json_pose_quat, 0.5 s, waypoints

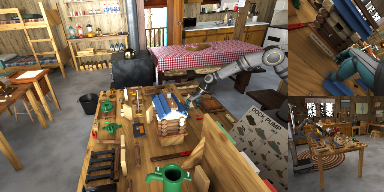R 548 -232 932, -1 0 -100, 100 -2 -1, 41, tips 12 12 104, 18 66 106, 3 66 105. Base. Camera 937 609 1545, -8 -87 -49, -99 12 -6
{"arm": {"position": [0.548, -0.232, 0.932], "rotation": [0.003, -0.714, -0.701, 0.002], "gripper": 0.041, "thumb": [0.012, 0.012, 0.104], "index": [0.018, 0.066, 0.106], "middle": [0.003, 0.066, 0.105]}, "base": [0.000, 0.000, 0.000]}

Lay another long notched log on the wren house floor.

{"arm": {"position": [0.546, -0.230, 0.934], "rotation": [0.002, -0.713, -0.701, 0.002]}, "base": [-0.003, -0.118, -0.002]}
